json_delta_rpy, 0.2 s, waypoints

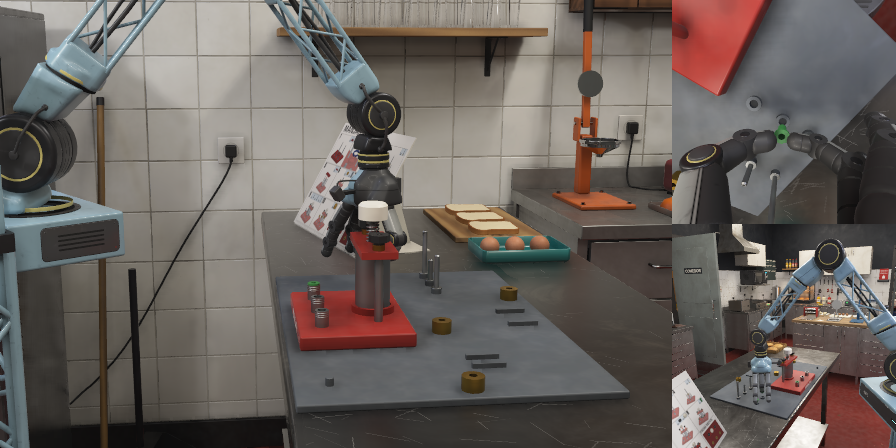R 593 -309 67, 0 -1 -100, 5 100 -1, 12, tips 0 -21 158, 30 109 169, 0 14 160, -30 109 169. Base. Camera -505 -1506 465, 63 75 -20, 77 -64 0

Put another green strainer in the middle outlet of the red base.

{"arm": {"position": {"x": -6.5, "y": -2.9, "z": 47.1}, "rotation": {"roll": 0.1, "pitch": 0.1, "yaw": 0.0}, "grip": 0.00, "thumb": {"thumb_x": 0.0, "thumb_y": 4.5, "thumb_z": -2.5}, "index": {"index_x": 0.0, "index_y": -7.8, "index_z": 4.9}, "middle": {"middle_x": 0.0, "middle_y": -7.2, "middle_z": -4.0}, "ring": {"ring_x": 0.0, "ring_y": -7.8, "ring_z": 4.9}}}
